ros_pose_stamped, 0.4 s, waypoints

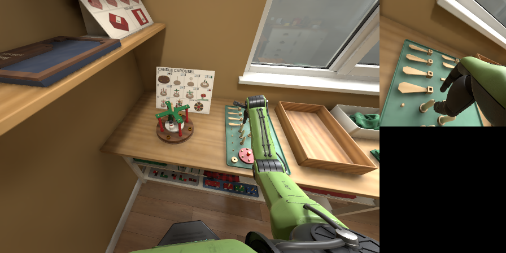R 641 -392 109, 0 0 -100, 77 -64 0, 13, tips 15 27 125, 15 66 126, 6 44 74, -10 40 66. Base. Camera 129 -8 642, 68 -6 -73, -9 -100 0
pose: {position: {x: 0.6410, y: -0.3920, z: 0.1091}, orientation: {x: -0.906, y: -0.424, z: -0.001, w: 0.000}}
gripper: {position: 0.0127}
thumb: {thumb_x: 0.0148, thumb_y: 0.0273, thumb_z: 0.1246}
index: {index_x: 0.0153, index_y: 0.0662, index_z: 0.1256}
middle: {middle_x: 0.0064, middle_y: 0.0438, middle_z: 0.0743}
ring: {ring_x: -0.0098, ring_y: 0.0403, ring_z: 0.0659}
base: {forward: 0.0000, left: 0.0000, turn_left: 0.000}

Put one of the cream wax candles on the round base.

pose: {position: {x: 0.6418, y: -0.3917, z: 0.0640}, orientation: {x: -0.900, y: -0.435, z: -0.001, w: 0.000}}
gripper: {position: 0.0124}
thumb: {thumb_x: 0.0147, thumb_y: 0.0274, thumb_z: 0.1246}
index: {index_x: 0.0149, index_y: 0.0659, index_z: 0.1257}
middle: {middle_x: 0.0063, middle_y: 0.0437, middle_z: 0.0741}
ring: {ring_x: -0.0098, ring_y: 0.0403, ring_z: 0.0660}
